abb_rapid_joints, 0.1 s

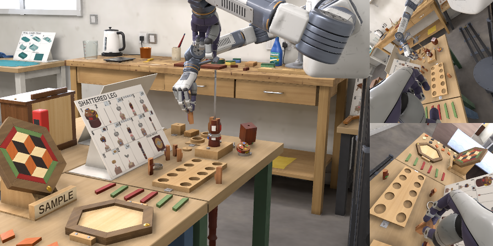R joints 69 56 -88 91 105 -50 -38, 528 -222 188, -14 2 -99, 44 90 -5, 8, tips 15 33 124, 24 54 125, 6 57 125, -10 43 56, -22 41 51. L joints 59 79 -39 109 -56 92 123, 400 331 434, 0 0 -100, 3 100 0, 23, tips 16 -21 107, 17 -73 108, 6 -44 74, -10 -40 66, -21 -39 59. Torso joints 818. Base. Camera 280 1686 587, 14 -96 -23, -99 -14 0
T_ROB_R: MoveAbsJ [69.1,55.7,-87.5,91.1,105.5,-50.2,-37.8], vmax, fine, tool0;
T_ROB_R: g_MoveTo 7.6;
T_ROB_R: Set_thumb [15.1,33.0,123.9];
T_ROB_R: Set_index [23.6,53.8,125.2];
T_ROB_R: Set_middle [5.5,57.5,125.1];
T_ROB_R: Set_ring [-10.1,42.9,56.5];
T_ROB_R: Set_little [-22.0,41.3,51.4];
T_ROB_L: MoveAbsJ [59.0,78.9,-39.3,109.0,-56.1,92.1,123.0], vmax, fine, tool0;
T_ROB_L: g_MoveTo 22.7;
T_ROB_L: Set_thumb [16.2,-20.8,106.7];
T_ROB_L: Set_index [16.8,-73.3,107.5];
T_ROB_L: Set_middle [6.0,-43.7,74.4];
T_ROB_L: Set_ring [-10.0,-40.3,65.8];
T_ROB_L: Set_little [-21.2,-39.0,59.3];
Set_torso [818.0];
Set_base [0.0,0.0,0.0];

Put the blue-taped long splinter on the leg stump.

T_ROB_R: MoveAbsJ [67.9,59.3,-85.9,89.1,111.4,-57.2,-52.5], vmax, fine, tool0;
T_ROB_R: g_MoveTo 0.0;
T_ROB_R: Set_thumb [15.1,40.2,122.1];
T_ROB_R: Set_index [23.5,51.6,124.0];
T_ROB_R: Set_middle [5.5,52.2,122.6];
T_ROB_R: Set_ring [-10.3,42.6,56.7];
T_ROB_R: Set_little [-21.7,41.3,51.3];
T_ROB_L: MoveAbsJ [59.0,78.9,-39.3,109.0,-56.2,92.2,123.0], vmax, fine, tool0;
T_ROB_L: g_MoveTo 22.6;
T_ROB_L: Set_thumb [16.6,-20.4,105.8];
T_ROB_L: Set_index [16.8,-73.2,107.5];
T_ROB_L: Set_middle [6.6,-43.9,73.9];
T_ROB_L: Set_ring [-10.1,-40.2,65.6];
T_ROB_L: Set_little [-20.9,-39.0,59.3];
